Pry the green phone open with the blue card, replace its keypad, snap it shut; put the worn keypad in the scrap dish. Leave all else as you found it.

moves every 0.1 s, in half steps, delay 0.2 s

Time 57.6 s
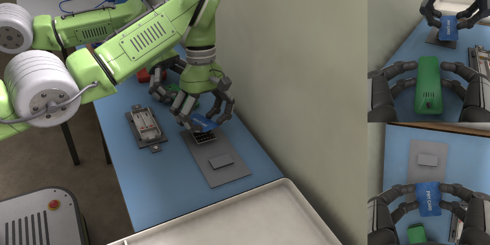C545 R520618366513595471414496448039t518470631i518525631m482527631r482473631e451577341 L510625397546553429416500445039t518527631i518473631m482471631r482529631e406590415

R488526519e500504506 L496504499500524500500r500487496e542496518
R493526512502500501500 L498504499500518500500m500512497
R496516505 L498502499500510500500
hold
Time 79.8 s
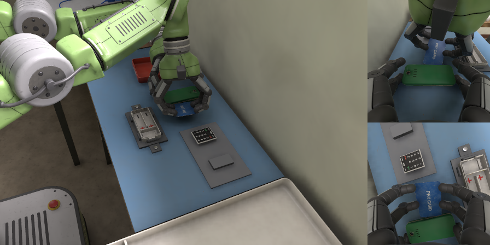C545 R511624380515593465402511486039t518470631i518525631m482527631r482473631e446574348 L507623401535548420408501460093t518554647i518446646m482439646r482561645e414589421

R500512494525500512500
R503514493531500514500
R502512494529500513500
R500506496521500508500
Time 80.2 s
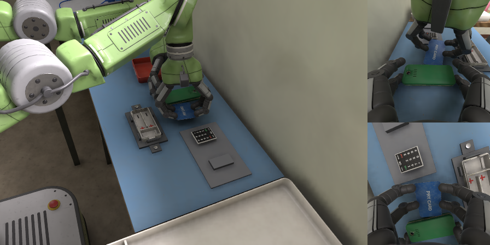C545 R511627379507598483401505487039t518470631i518525631m482527631r482473631e446575343 L507623401535548420408501460093t518554647i518446646m482439646r482561645e414589421

R499502497
R497498501504500501500
R497498503
hold
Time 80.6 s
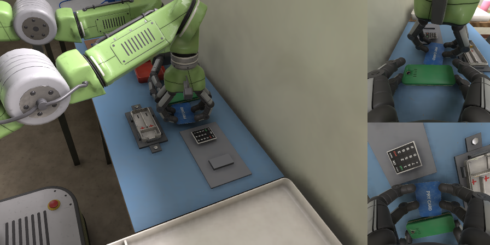C545 R511628379504599490401503487039t518470631i518525631m482527631r482473631e447576340 L507623401535548420408501460093t518554647i518446646m482439646r482561645e414589421

R499498502
hold
hold
hold
R499498497
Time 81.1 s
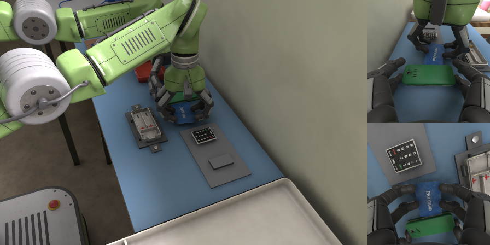C545 R511628380504599490401503487039t518470631i518525631m482527631r482474631e447576340 L507623401535548420408501460093t518554647i518446646m482439646r482561645e414589421

R501496496
R501498496
hold
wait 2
R497492501489500494500
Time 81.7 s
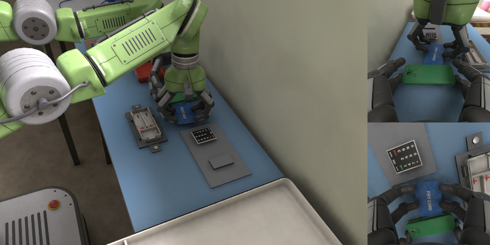C545 R511628379504599490401503487039t518470631i518525631m482527631r482474631e447576340 L508623401535548420408501460093t518554647i518446646m482439646r482561645e414589421

R497488503478500490500
R496486505475500488500
R495486507476500489500 L497504497
R495488507476500489500
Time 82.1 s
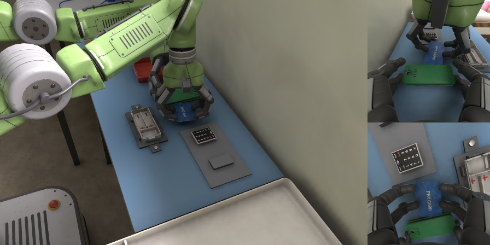C545 R511626380511596475401508486039t518470631i518525631m482527631r482473631e446575344 L508623401535548420408501460093t518554647i518446646m482439646r482561645e414589421

R495490509476500489500e501498532 L500502496
R495492509478500490500e501508530 L498500495e503502499
R495494509479500492500e500508528 L498498495e501498498
R495494507483500494500e500498523 L500498496
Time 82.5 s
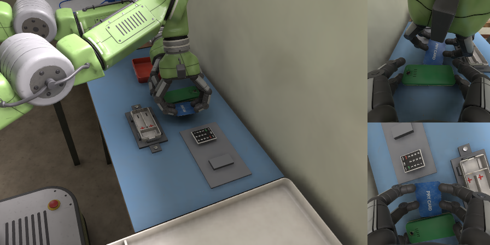C545 R511623381518590459402513484039t518470631i518525631m482527630r482473631e446575350 L507623401535549420408501460093t518554647i518446646m482439646r482561645e414590421

R495496507486500492500 L500496496
R494498504488500493500
R494500504489500494500 L498496493
R495502502493502495500
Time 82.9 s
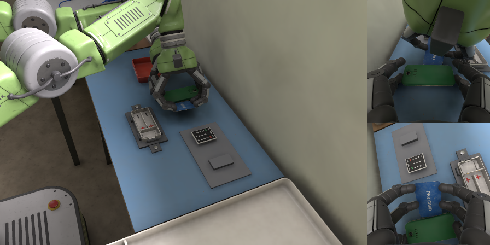C545 R510622382522585451403515483039t518470631i518525631m482527630r482473631e446574354 L507623401535549420408501460093t518554647i518446646m482439646r482561645e414589421

R495502502494502498500 L500496494
R497504501 L500496494
hold
hold
